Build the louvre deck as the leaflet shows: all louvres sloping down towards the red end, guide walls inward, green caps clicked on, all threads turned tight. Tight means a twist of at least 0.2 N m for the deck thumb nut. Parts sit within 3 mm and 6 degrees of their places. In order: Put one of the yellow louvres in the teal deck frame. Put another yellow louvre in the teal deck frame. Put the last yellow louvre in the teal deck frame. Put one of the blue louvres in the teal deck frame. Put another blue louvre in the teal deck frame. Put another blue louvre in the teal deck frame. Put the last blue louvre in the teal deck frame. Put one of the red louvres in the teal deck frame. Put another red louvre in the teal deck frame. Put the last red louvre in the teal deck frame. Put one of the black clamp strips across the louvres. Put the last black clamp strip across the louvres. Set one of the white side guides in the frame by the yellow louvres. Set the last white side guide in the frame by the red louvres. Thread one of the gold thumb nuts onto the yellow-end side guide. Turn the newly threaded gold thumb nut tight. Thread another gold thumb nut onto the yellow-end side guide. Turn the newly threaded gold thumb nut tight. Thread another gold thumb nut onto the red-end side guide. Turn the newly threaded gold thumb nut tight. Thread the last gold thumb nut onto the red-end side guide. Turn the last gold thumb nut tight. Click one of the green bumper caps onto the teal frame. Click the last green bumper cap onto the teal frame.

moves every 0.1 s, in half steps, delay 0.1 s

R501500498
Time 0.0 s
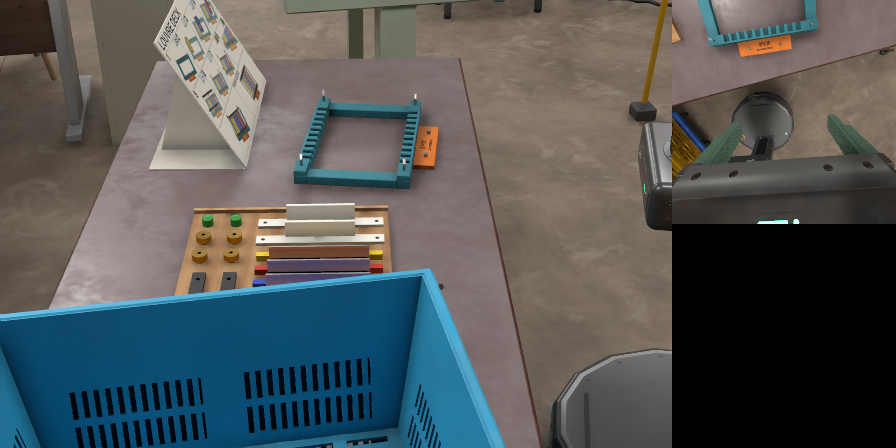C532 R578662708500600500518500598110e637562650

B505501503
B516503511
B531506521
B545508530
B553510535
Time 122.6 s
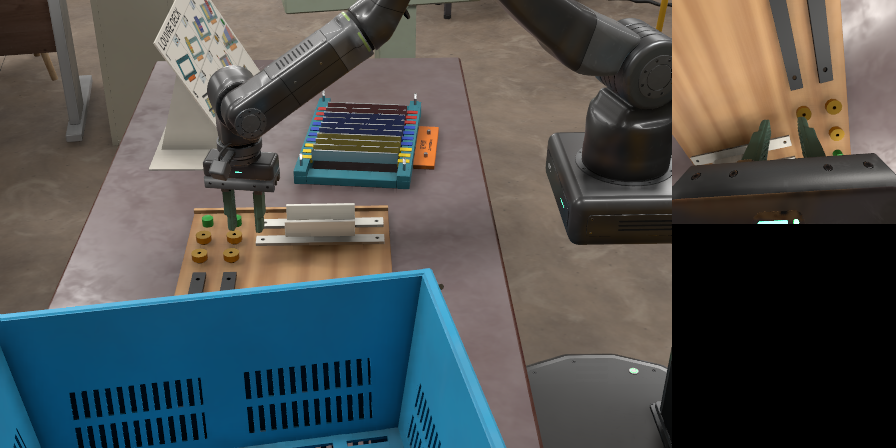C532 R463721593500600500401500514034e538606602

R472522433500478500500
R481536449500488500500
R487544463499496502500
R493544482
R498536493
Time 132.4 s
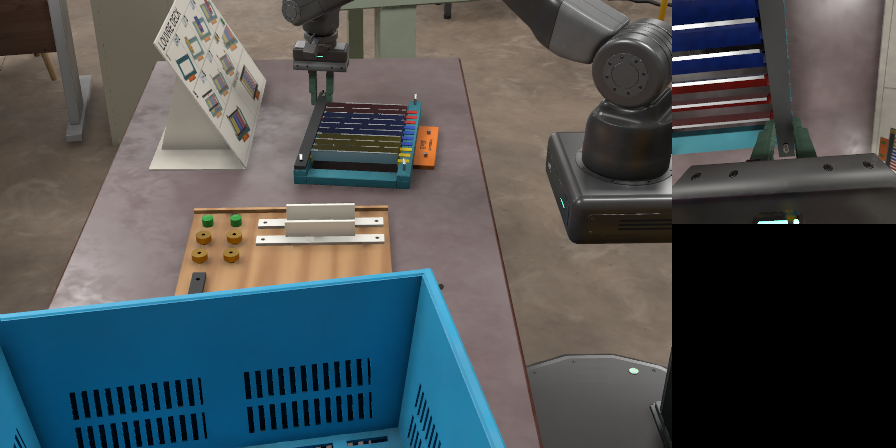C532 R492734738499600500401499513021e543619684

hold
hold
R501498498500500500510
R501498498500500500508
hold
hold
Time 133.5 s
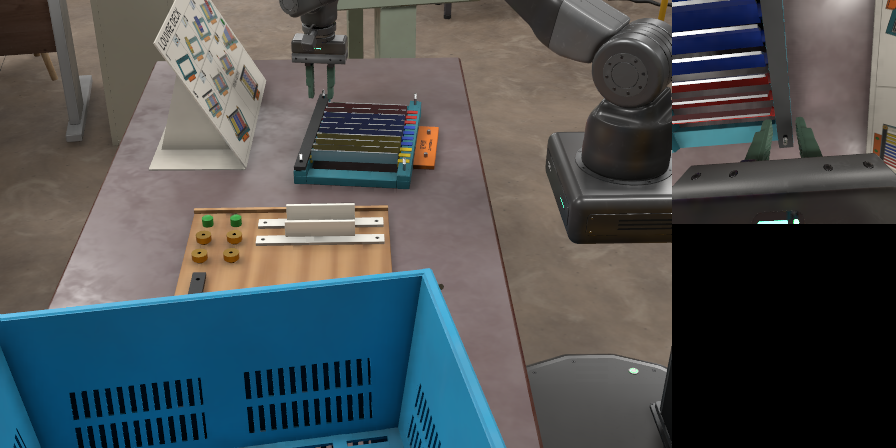C532 R491727737500600500401500513029e544615682

R473472401500498500500
R470488392500498500500
R469496390500496500500
R468498388
R468498388500498500500
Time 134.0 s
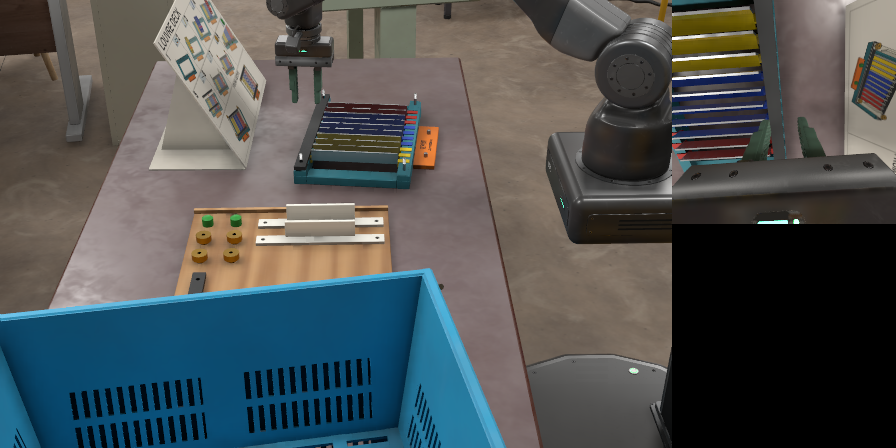C532 R484721712500600500401500511034e542605667

R470498389500498500500
R470498389
R468498388500496500500
R469498386
R470498389497498500500
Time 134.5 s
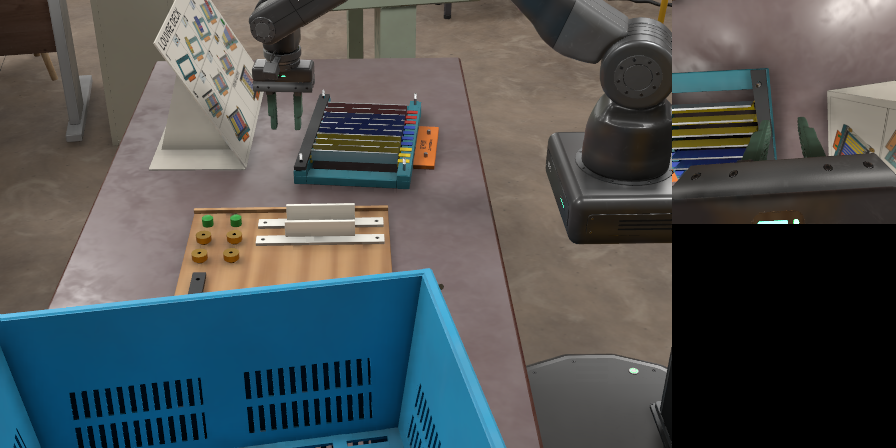C532 R475721683500600500400500509034e539602650

R470498389497498500500
R469498390
R470498389500496500500
R470498389
R468498388
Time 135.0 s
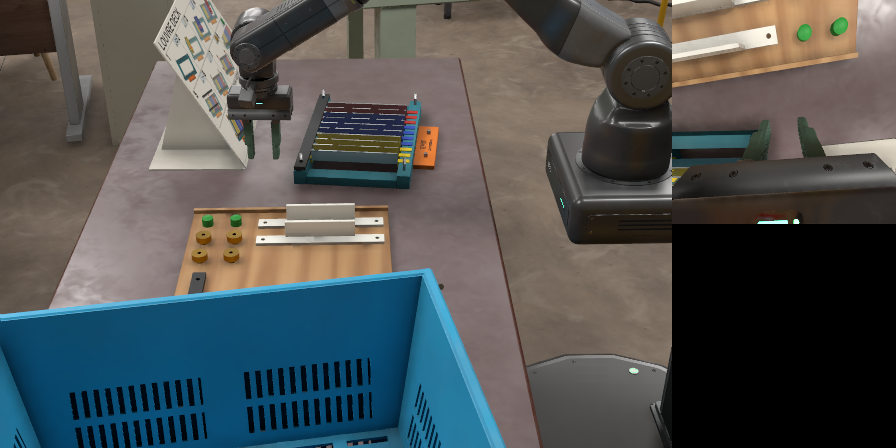C532 R466720653500600500400500506034e536603633

R469498390499498502500
R469500390500496500500
R469500390
R470498389499498502500
R472498390499498502500
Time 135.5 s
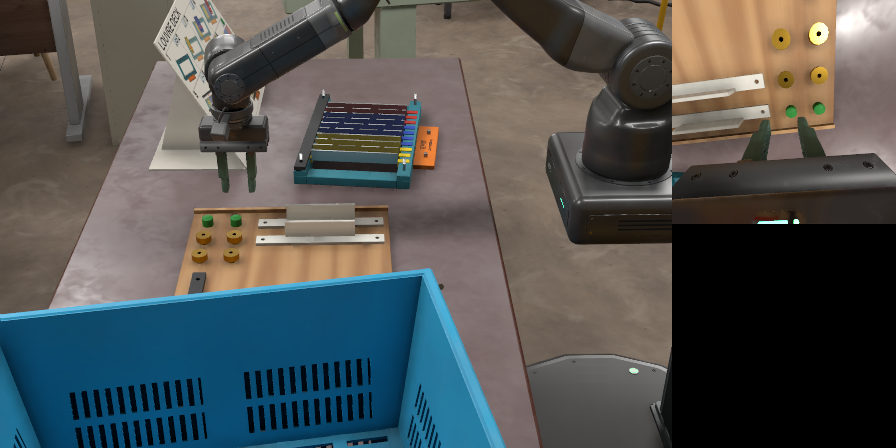C532 R457721624501600500400500504034e533608617

R469498390500496500500
R468500392
R470500396499498502500
R474506404497498500500
R479516417
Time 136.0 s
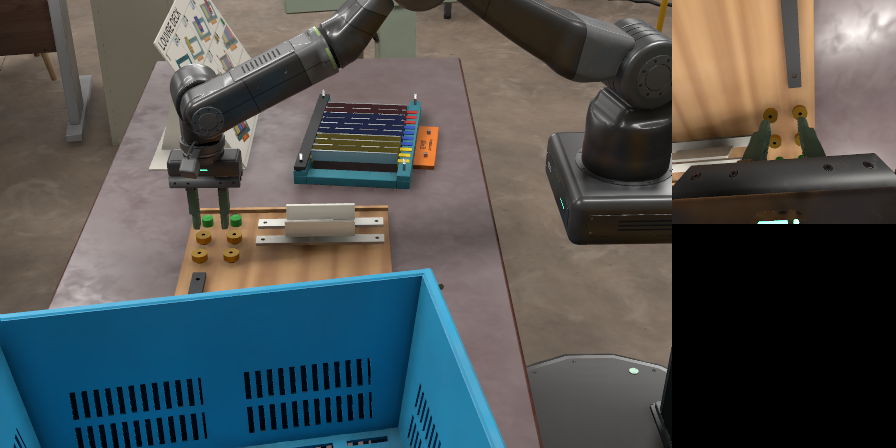C532 R450721597500600501400500502034e531618601

R483530435499498502500
R487540453
R492546470
R497544488
R500530497
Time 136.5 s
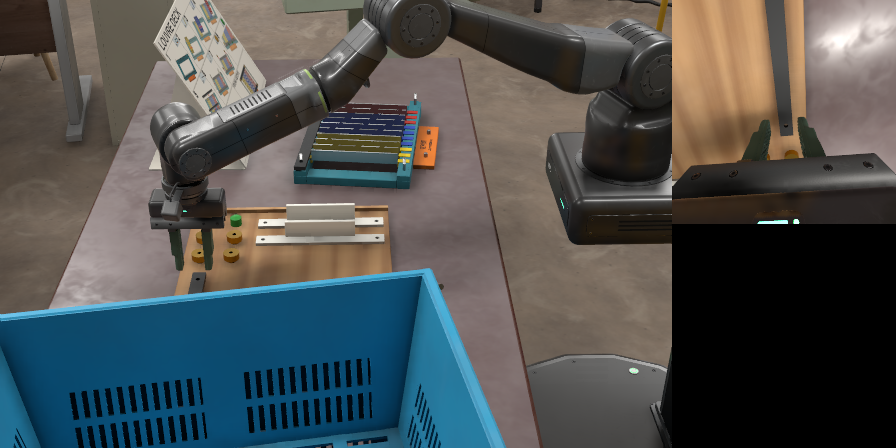C532 R444729578500600500400500500034e528632593

R502512501
R502500501500500500500
hold
hold
R502510501
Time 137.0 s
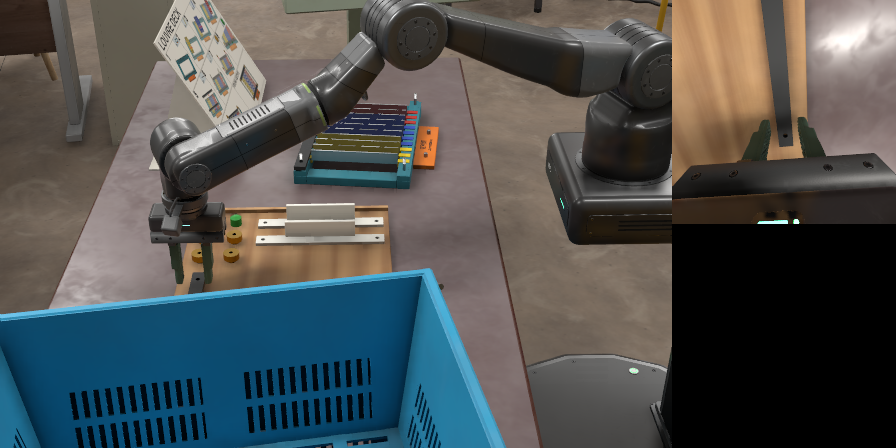C532 R444734578500600500400500501034e527635592

R502522501
R503526502
R503520502
R502510501
hold
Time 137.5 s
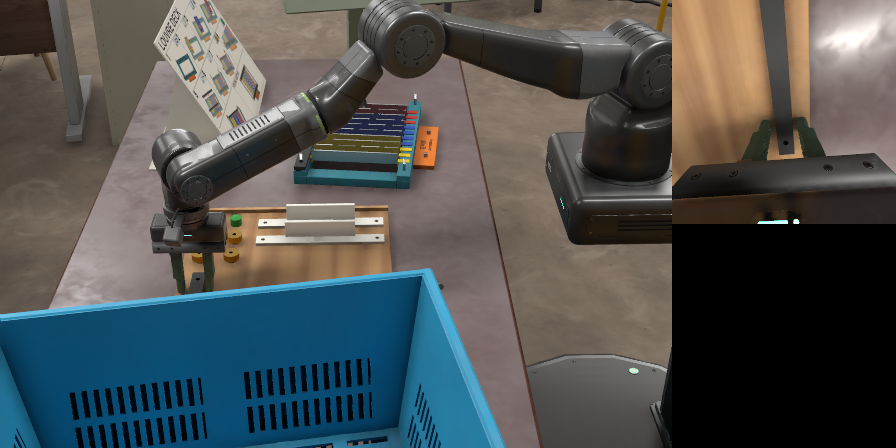C532 R444739578500600500400500501034e526638592

hold
R503498502500500500466
hold
hold
hold
hold
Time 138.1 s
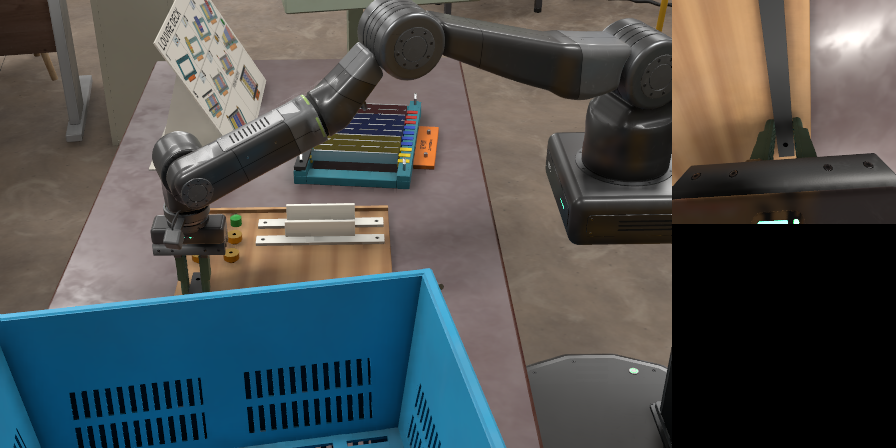C532 R444739578500600500400500501021e526638592

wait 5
R502498504
R501498506
hold
hold
hold
R502472501
R503444502
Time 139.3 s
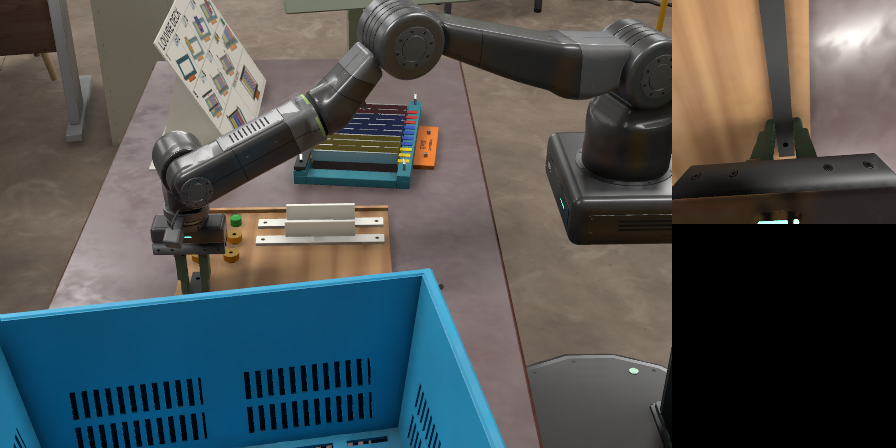C532 R444739578500600500400500500021e526638592

R507422510
R518420523
R531434550498502499500
R546454573
R555476590500504500500
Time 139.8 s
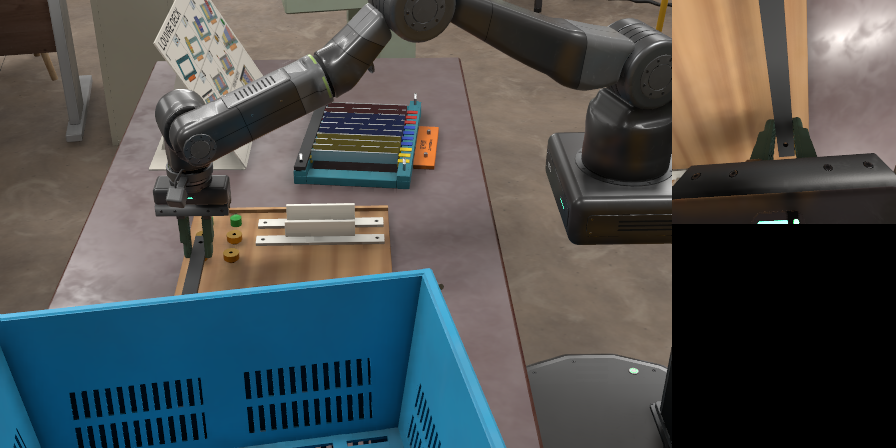C532 R447723583500600500400500501021e530623595

R562490595
R562498598
R561498599500502500500
R561496597
R561496597501502498500
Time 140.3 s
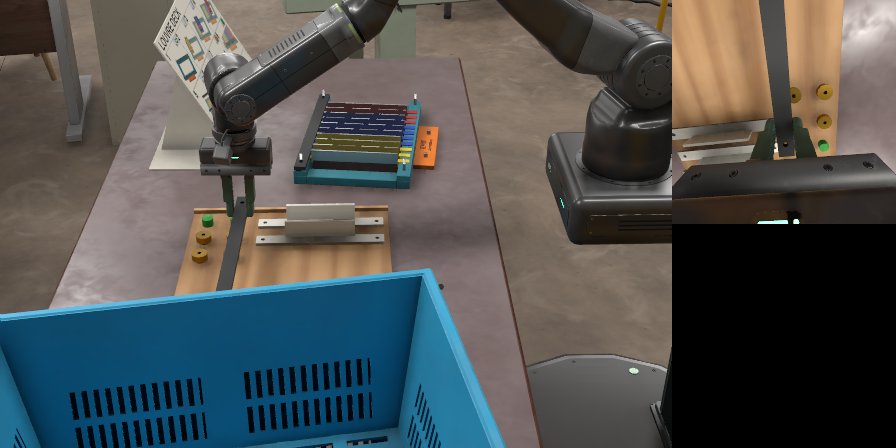C532 R463720608500600500400500503021e537605609

R561498597501502498500
R561498597500504500500
R562498598
R562498598500502500500
R561498597501502498500
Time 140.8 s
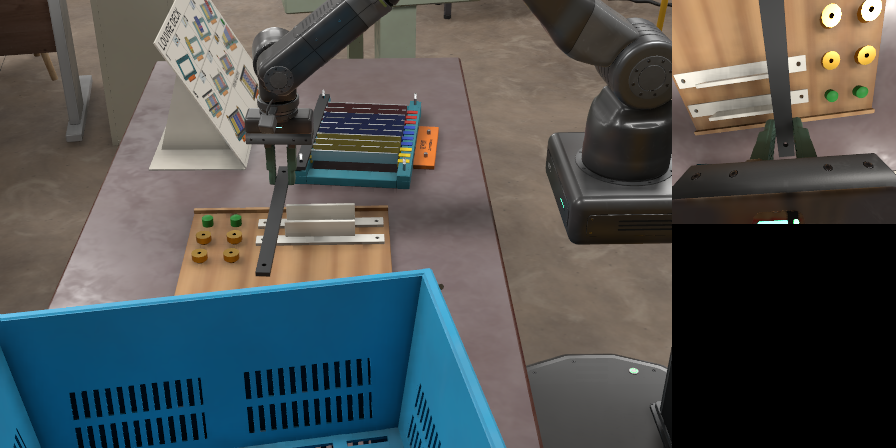C532 R479720634500600500400500506021e543595622

R559498595
R562498595500502500500
R562498595502504501500
R562498595
R561498597
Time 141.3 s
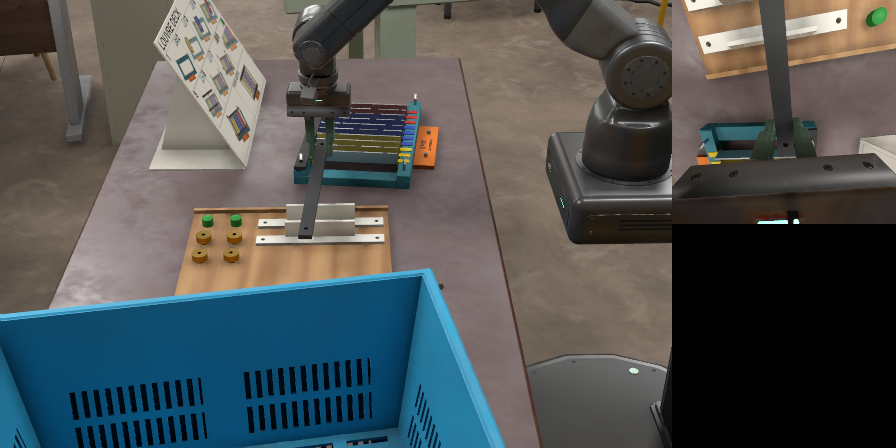C532 R495720659500600501400500508021e549589637

R561498597500502500500
R561498597
R562498595501504498500
R562498595
R562498595
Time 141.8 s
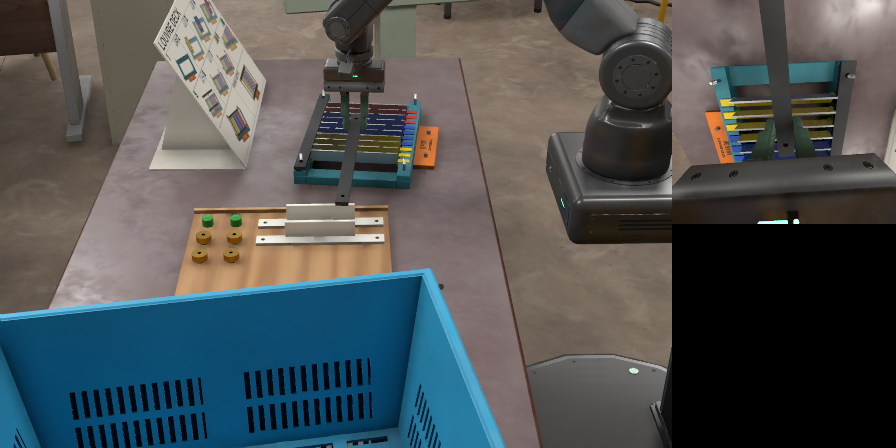C532 R511720685500600501400500510021e555586652

R560498594500502500500
R560498594502504501500
R560498594
R559498593
R557500589501502498500
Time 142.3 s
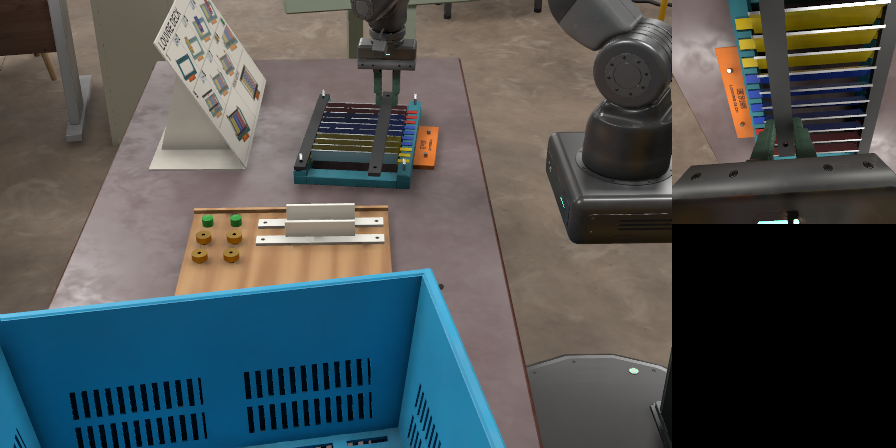C532 R527720711500600502401500512021e562586668

R550502577
R543502564500502500500
R533504546500502500500
R524508535
R514516518
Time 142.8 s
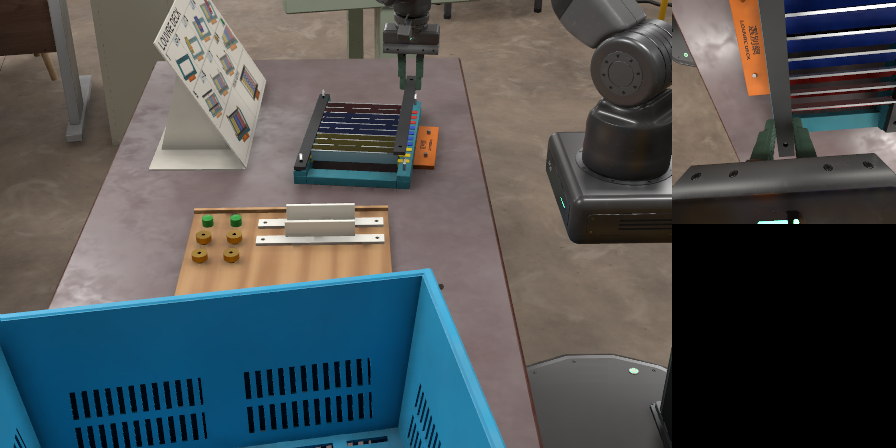C532 R539721730500600502401500513021e568589680

R507520508
R503512500
R501502498
hold
hold
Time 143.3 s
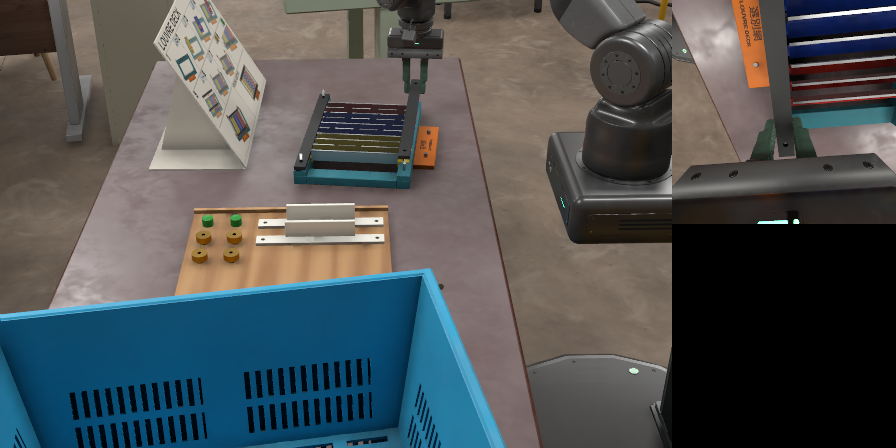C532 R540724733501600502401500513021e567591683

hold
hold
R501498496
hold
R501498496
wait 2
R501502496
R502506494
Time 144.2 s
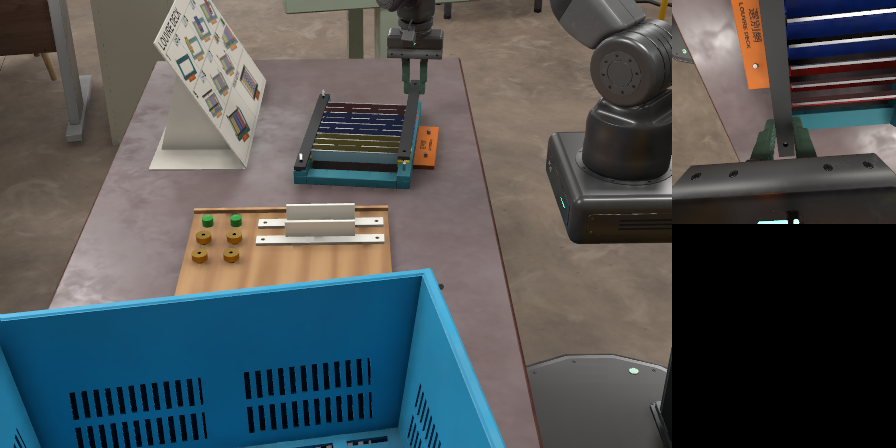C532 R540724733501600503401500513021e567591683

R502508494
R502508497
R502508497499500504500
R503508500500500507500
R503508500501500506500
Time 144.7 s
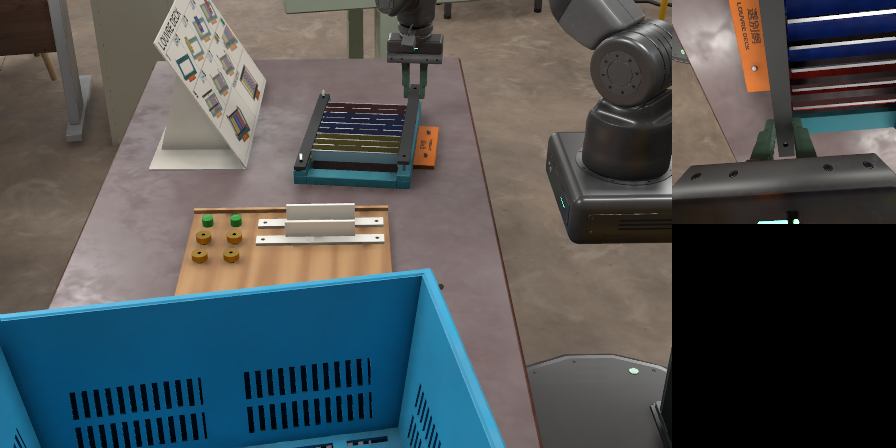C532 R540727732500600502401499513021e566592683

R502508497
hold
R501500498
hold
hold
R502502497
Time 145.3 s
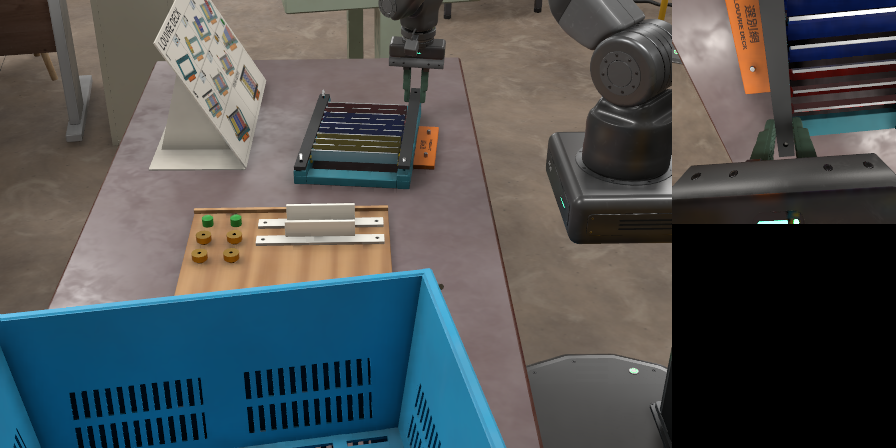C532 R540729732497600503401497513021e566593684

R502506497
R502510497
R502512497
R501516498495500496500
R501518498492500494500
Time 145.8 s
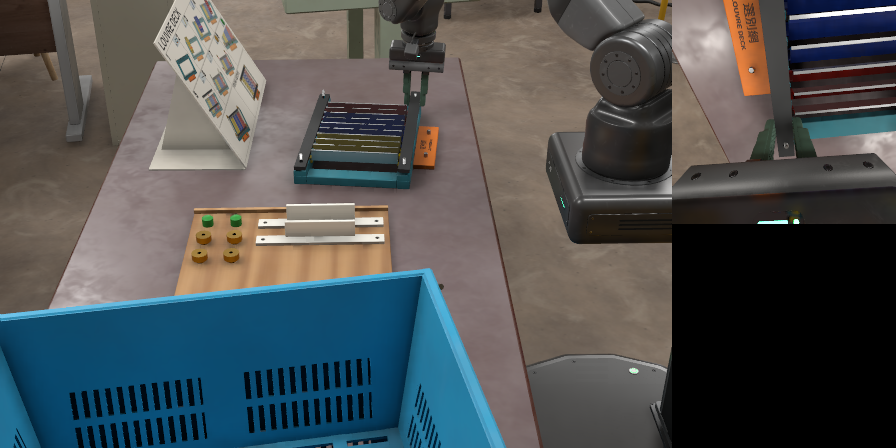C532 R540731732497600503401497513021e565595685

R500514500
hold
hold
R502500497500500500510
R502500497500500500508
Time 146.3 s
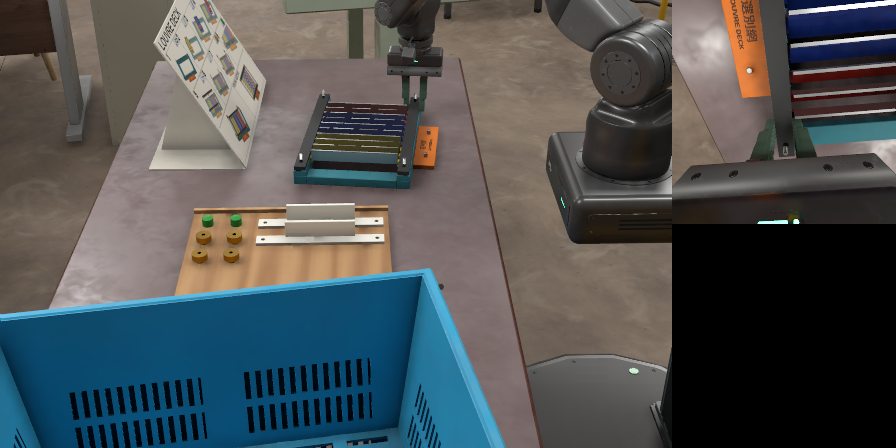C532 R540734732500600500401500513021e563598687

hold
hold
R501494498
R501470498500502500500
R499446494500506500491
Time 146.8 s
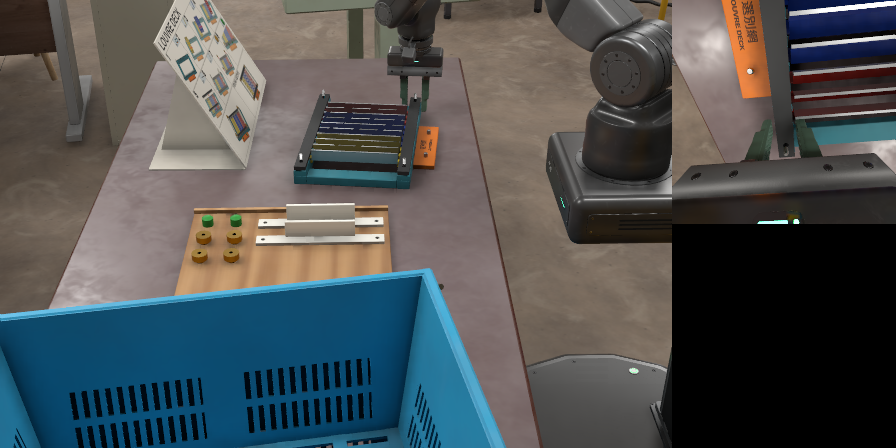C532 R540734732500600499401500513029e563598687

R492432474500518500500
R482432450500530500500
R472450427500538500500
R465472410500540500500
R460490402500538500500
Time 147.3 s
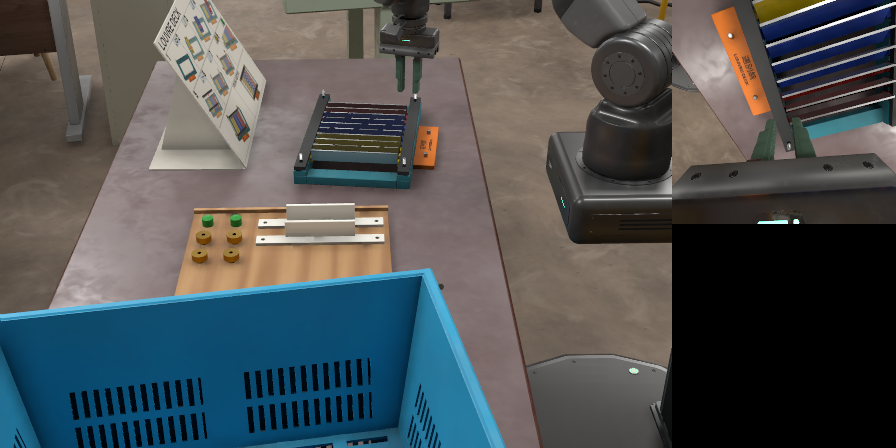C532 R535719720500600500407500536020e567587676

R462496400500538500500
R462500400500540500500
R460498402500540500500
R462498400499540502500
R462498400499540502500
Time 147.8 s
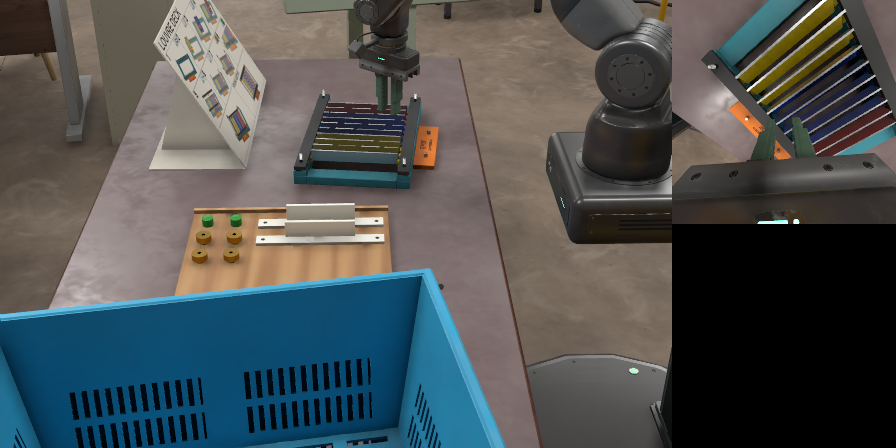C532 R526718697500600500423500564020e562583660

R462498400500540500500
R462498400500540500500
R463498401499540502500
R462498403499538502500
R460498402499538502500
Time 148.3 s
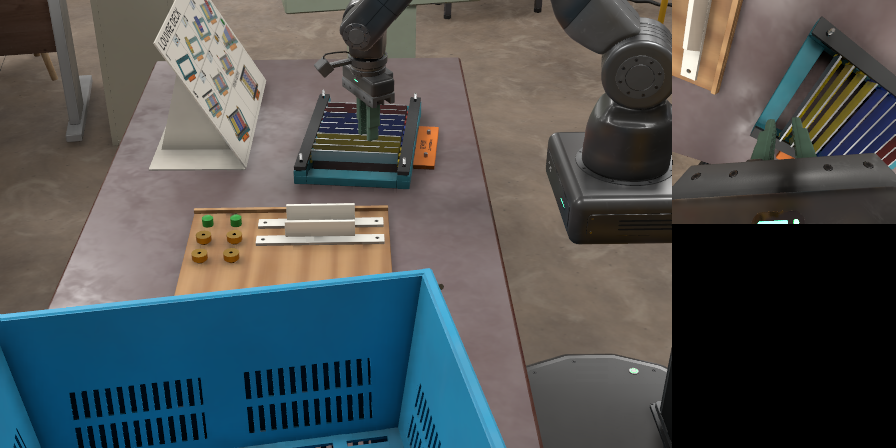C532 R514718668500600501454499589020e558582644

R460500402498540499500
R463500401498540499500
R464502404499538502500
R467506414499536502500
R470512426499530502500
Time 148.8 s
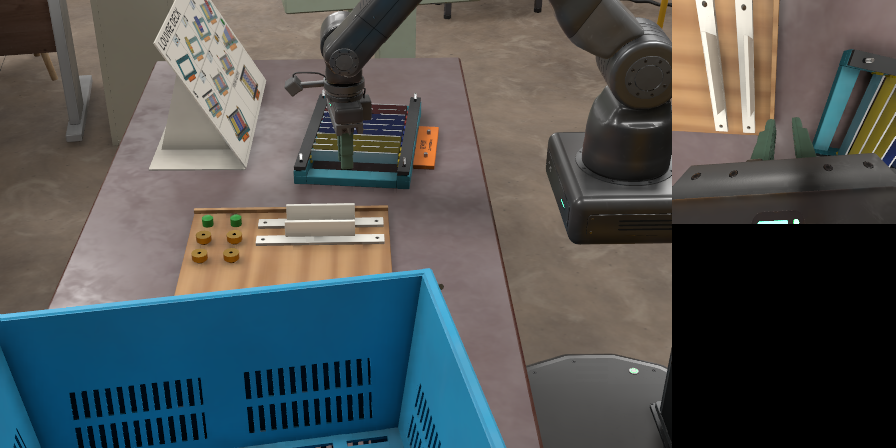C532 R503719642500600501488499599020e554583628

R477524441500520500500
R483532455
R491536476
R495534489499500502500
R500522497
